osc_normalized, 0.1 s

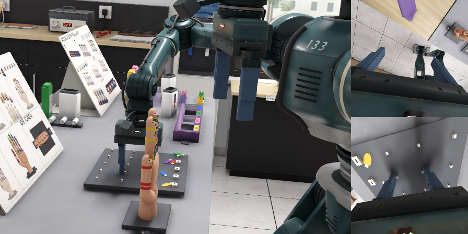R 438 -165 28, -1 -1 -100, 97 -25 -1, 64. L 380 340 332, 0 0 -100, 0 -100 0, 110. Base. Camera 619 1072 512, -20 -94 -27, -98 19 7

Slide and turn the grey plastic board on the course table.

[-0.001, -0.013, -0.012, 0.000, -0.001, -0.008, -0.02, 0.000, 0.000, 0.000, 0.000, 0.000, 0.000, -1.00, 0.000, 0.000, 0.000]
